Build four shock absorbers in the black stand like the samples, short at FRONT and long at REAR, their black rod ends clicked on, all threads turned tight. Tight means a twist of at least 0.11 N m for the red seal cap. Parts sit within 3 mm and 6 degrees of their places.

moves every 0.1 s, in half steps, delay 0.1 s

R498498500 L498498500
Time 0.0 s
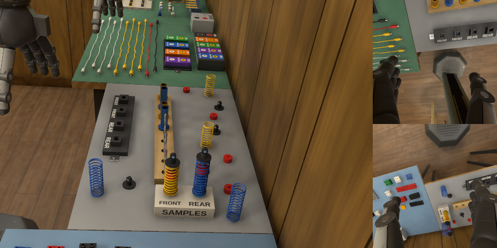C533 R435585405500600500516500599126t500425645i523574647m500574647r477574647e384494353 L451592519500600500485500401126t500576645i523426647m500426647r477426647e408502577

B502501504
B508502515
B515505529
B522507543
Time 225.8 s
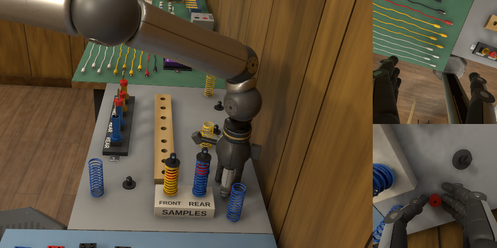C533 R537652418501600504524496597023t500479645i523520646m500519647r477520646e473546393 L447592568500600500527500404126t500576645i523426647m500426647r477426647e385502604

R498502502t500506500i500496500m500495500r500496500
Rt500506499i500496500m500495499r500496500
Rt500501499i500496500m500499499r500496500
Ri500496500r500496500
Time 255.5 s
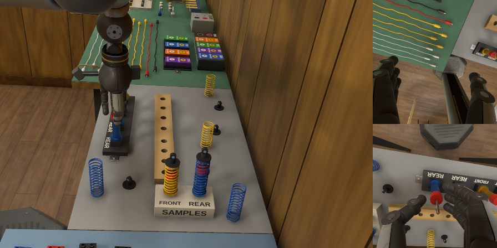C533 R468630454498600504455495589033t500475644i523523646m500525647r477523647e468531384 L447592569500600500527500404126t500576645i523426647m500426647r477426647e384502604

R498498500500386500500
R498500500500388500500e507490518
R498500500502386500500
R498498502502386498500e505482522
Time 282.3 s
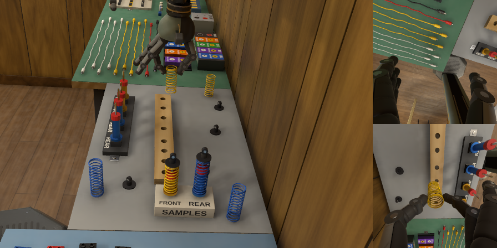C533 R496608486496600499401496486026t500478645i523589639m500521647r477591638e471513421 L447592569500600500527500404126t500576645i523426647m500426647r477426647e384502604

R405472568i500498501e488478547
R407478568
R411486566
R417498560
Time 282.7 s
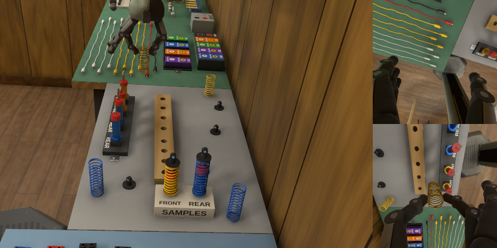C533 R478603500496600499401496486026t500478645i523587640m500521647r477590639e469509429 L447592569500600500527500404126t500576645i523426647m500426647r477426647e384502604

R432514547
R450532534
R473544517
R492544502
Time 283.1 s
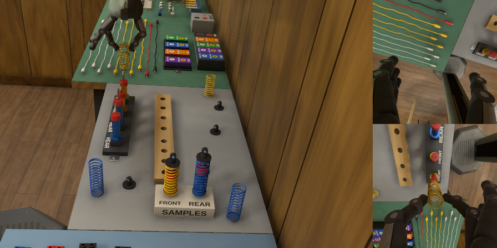C533 R465609510496600499401496486026t500478645i523587640m500521647r477590639e468514440 L446592569500600500527500404126t500576645i523426647m500426647r477426647e385502604

R500536496
R500522496
R498512498
hold
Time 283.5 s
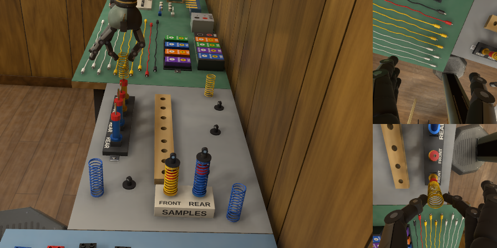C533 R465615510496600499401496486026t500478645i523587640m500521647r477590639e469517441 L447592569500600500527500404126t500576645i523426647m500426647r477426647e385502604

R498500498
hold
hold
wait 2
R500500496500500502500
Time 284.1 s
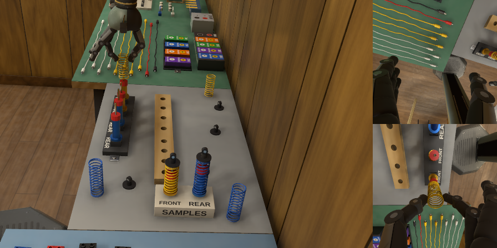C533 R465616510496600499401496486026t500478645i523587640m500521647r477590639e469518441 L447592569500600500527500404126t500576645i523426647m500426647r477426647e385502604

R502504494498500504500
R502506492498500504500
R502504494500500504500
R500504496
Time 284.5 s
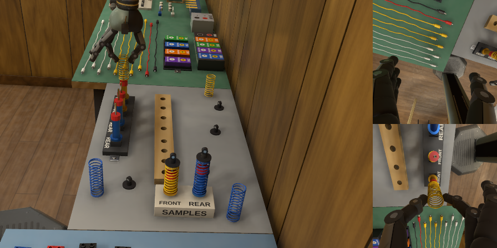C533 R466617509493600498401493486026t500478645i523587640m500521647r477590639e470519441 L447592569500600500527500404126t500576645i523426647m500426647r477426647e385502604

R498506496
R498506496
R498506498e496498508
R498504498e496498508
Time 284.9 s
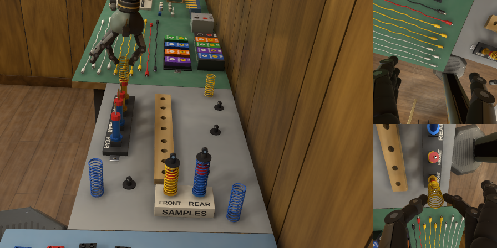C533 R466618509492600498401492486026t500478645i523587640m500521647r477590639e470519441 L447592569500600500527500404126t500576645i523426647m500426647r477426647e385502604

R498502496
R498502496500500500500
hold
hold
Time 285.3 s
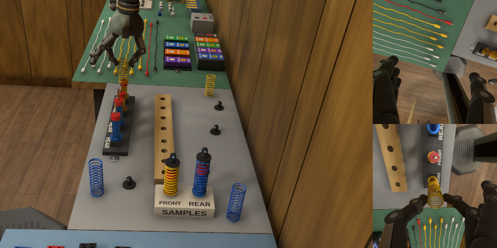C533 R466619509493600498401492486026t500478645i523587640m500521647r477590639e470519441 L447592569500600500527500404126t500576645i523426647m500426647r477426647e384502604

hold
R498508498
R498520498
R498530498
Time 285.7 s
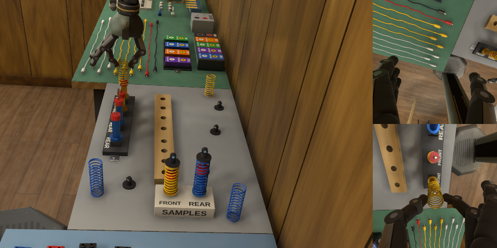C533 R466621509493600498401492486026t500478645i523587640m500521647r477590639e470520441 L447592569500600500527500404126t500576645i523426647m500426647r477426647e384502604

R500534498
R498534496
R500526498
R498518498
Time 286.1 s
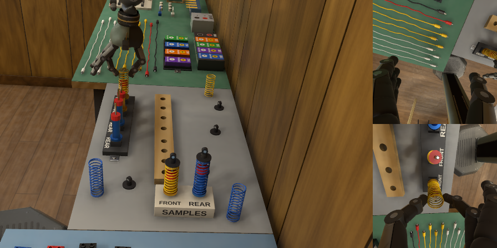C533 R466629509493600498401492486026t500478645i523587640m500521647r477590639e471525443 L447592569500600500527500404126t500576645i523426647m500426647r477426647e384502604

R498512496
hold
hold
hold
hold
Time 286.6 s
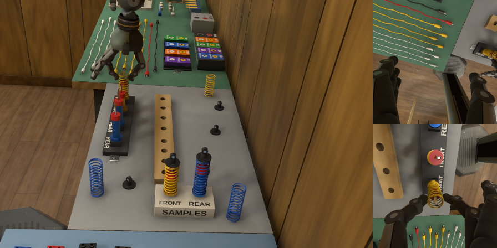C533 R466630509493600498401492486026t500478645i523587640m500521647r477590639e471526443 L447592569500600500527500404126t500576645i523426647m500426647r477426647e384502604

R498500498t500504499m500494498r500503498
Rt500501500m500498500r500501499
Rt500499500m500501500r500499500
R500498498r500499501
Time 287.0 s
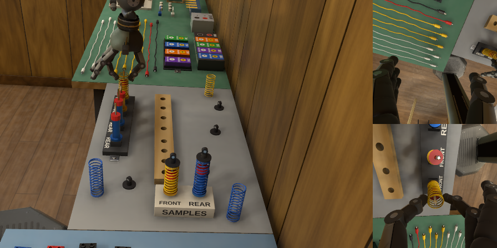C533 R466630509493600498401492486026t500478645i523587640m500522647r477591639e471526443 L447592569500600500527500404126t500576645i523426647m500426647r477426647e384502604

Rt500499500m500501500r500498502
R498496498t500499500m500501500r500498502
R498480498t500496500m500503500r500499500
R498462494t500493500i500505497m500506500r500505496
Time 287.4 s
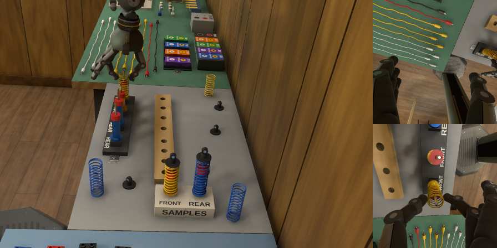C533 R466630509493600498401492486029t500477645i523587640m500524647r477589640e471526443 L447592569500600500527500404126t500576645i523426647m500426647r477426647e384502604

R499444484t500490500i500510493m500509500r500509493
R498434466t500491500i500511492r500511492
R497444430i500510493r500509493e501460432
R493464398i500507495r500506495e504468404
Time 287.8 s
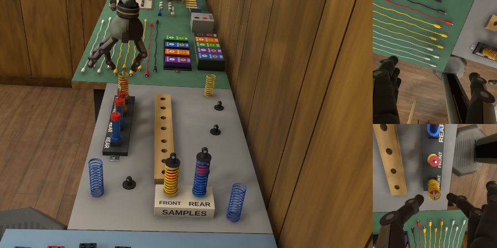C533 R466619506493600498401493486045t500469645i523595635m500531647r477596635e471520438 L447592569500600500527500404126t500576645i523426647m500426647r477426647e384502604

R495478380500500500500i500504497
R494486376i500502498r500502498
R494492378500500498500r500503497
R493494382
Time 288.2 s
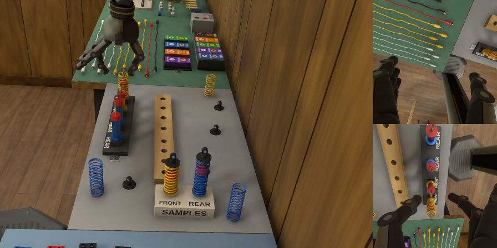C533 R465614479493600499401493486050t500466645i523602630m500533647r477600632e470515408 L447592568500600500527500404126t500576645i523426647m500426647r477426647e384502604

R493498380i500502498e473500385
R495502380500500500500i500503497e463504386
R495504382r500504497
R495506380500500498500
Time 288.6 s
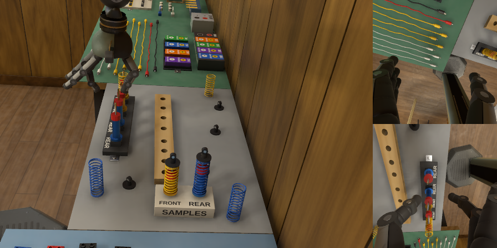C533 R464614453494600500401494486050t500466645i523600631m500533647r477600631e462517381 L447592569500600500527500404126t500576645i523426647m500426647r477426647e384502604

R495510380r500502498
R495514382
R493518394e432538409
R496522406498500498500
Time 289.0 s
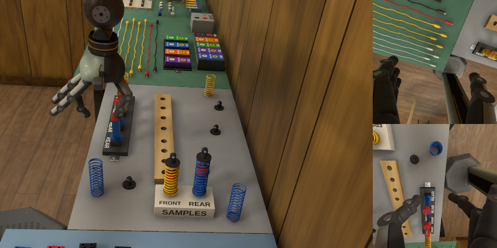C533 R462617427495600500401495486050t500466645i523600631m500533647r477603629e447525357 L447592568500600500527500404126t500576645i523426647m500426647r477426647e385502604

R497524426
R497526444
R496526464
R497522482
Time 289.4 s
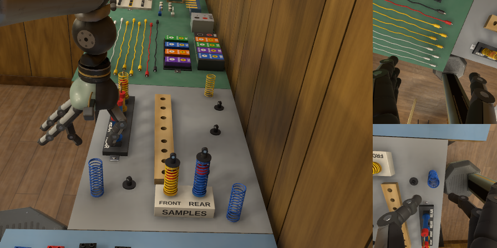C533 R462623412495600500401495486050t500466645i523600631m500533647r477603629e437534348 L447592568500600500527500404126t500576645i523426647m500426647r477426647e385502604

R498512494
hold
hold
hold
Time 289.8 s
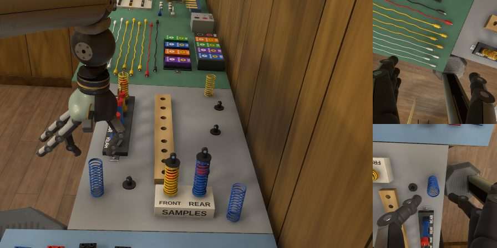C533 R462625411495600499401495486050t500466645i523600631m500533647r477603629e437535348 L447592568500600500527500404126t500576645i523426647m500426647r477426647e385502604

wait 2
R498498502
R498498504
R498498502
hold
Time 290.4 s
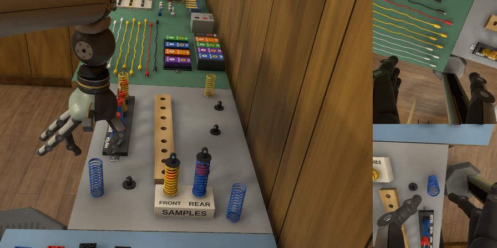C533 R462625411495600499401495486050t500466645i523600631m500533647r477603629e438534348 L447592568500600500527500404126t500576645i523426647m500426647r477426647e385502604

hold
R498512500t500504500i500502498m500496500
R498526500t500506500m500494500
R500534500
R500536500t500506500m500494500
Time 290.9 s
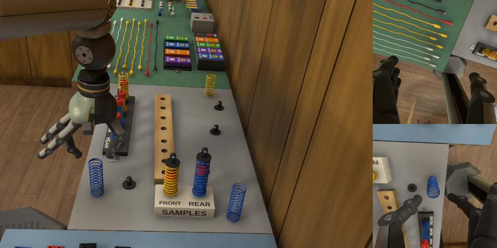C533 R462629411495600499401495486043t500469645i523600632m500529647r477603629e439536349 L447592568500600500527500404126t500576645i523426647m500426647r477426647e385502604

R498528500t500506500i500503497m500494500
R496518500t500506500m500494500
R498510500t500506500m500494500
R498504500t500506500m500494500
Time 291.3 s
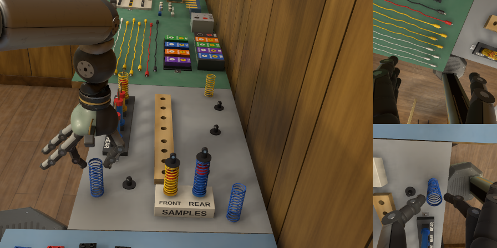C533 R462635411495600499401495486030t500475645i523599632m500523647r477603629e440537349 L447592568500600500527500404126t500576645i523426647m500426647r477426647e385502604

Rt500503500m500497500
Rt500504499i500503497m500494498r500498501
Rt500505498i500499500m500492497r500494505
R498498500t500506498i500498502m500490497r500494505
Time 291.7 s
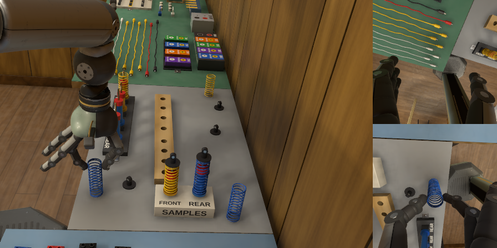C533 R462635411495600499401495486026t500477646i523598633m500521647r477601630e440537349 L447592568500600500527500404126t500576645i523426647m500426647r477426647e385502604

R498484500t500506498i500498502r500494504
R498464502i500499501r500494505
R498442506r500493505e494480496
R499426514e500468504
